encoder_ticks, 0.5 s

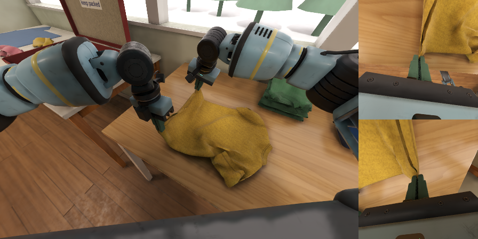R joints 128 25 -92 77 79 -77 -92, 675 -133 94, 35 3 -94, 52 82 22, 3. L joints 125 24 -85 104 99 -89 45, 458 35 96, -8 -12 -99, -57 -81 15, 3. Torso joints 323. Base. Head -5 50. Camera 217 -7 419, 64 -6 -77, -9 -100 0
3499,2330,1001,2928,2944,1167,1005,3,3474,2316,1078,3230,3179,1038,2564,3,323,0,0,2048,1990,2618

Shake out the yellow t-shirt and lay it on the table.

3460,2171,976,2701,2945,1129,950,3,3385,2391,1089,3186,3187,1087,2434,0,323,0,0,2048,1990,2618
